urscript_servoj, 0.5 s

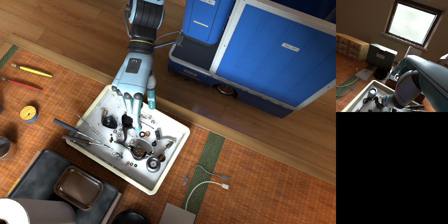R joints -84 13 58 76 -37 -33 40, 218 762 630, -31 37 -88, 0 92 39, 46, tips 18 12 148, 18 99 149, 8 52 89, -12 48 78, -26 47 71. Camera 89 965 1249, 11 -35 -93, -91 -41 5
servoj([-1.4720, 0.2192, 1.0199, 1.3252, -0.6503, -0.5806, 0.7063])
rq_move(153)
set_thumb([0.018, 0.012, 0.148])
set_index([0.018, 0.099, 0.149])
set_middle([0.008, 0.052, 0.089])
set_ring([-0.012, 0.048, 0.078])
set_little([-0.026, 0.047, 0.071])

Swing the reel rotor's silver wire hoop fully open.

halt
